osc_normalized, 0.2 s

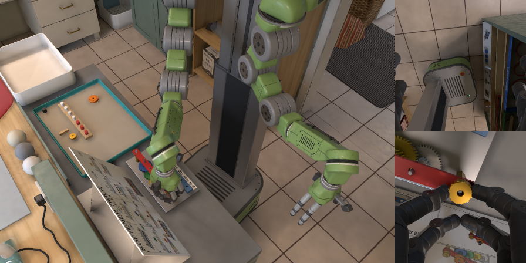R 525 166 86, 0 0 -100, -21 98 0, 19, tips 19 -17 147, 18 18 146, -18 7 143, -18 -8 143. L 245 556 125, 0 0 -100, 96 -29 0, 126, tips 18 74 147, 18 -74 147, -18 -74 147, -18 74 147. Base. Camera 905 618 1135, -48 -42 -77, -68 73 2

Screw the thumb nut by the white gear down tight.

[-0.004, -0.041, 0.002, -0.002, -0.002, -0.647, 0.94, -0.001, -0.007, 0.000, 0.000, 0.012, 0.006, 0.000, 0.010, 0.002, 0.000, -0.011, 0.010, 0.000, 0.000, 0.000, 0.000, 0.000, 0.000, -1.00, 0.000, 0.000, 0.000, 0.000, 0.000, 0.000, 0.000, 0.000, 0.000, 0.000, 0.000, 0.000, 0.000, 0.000, 0.000]
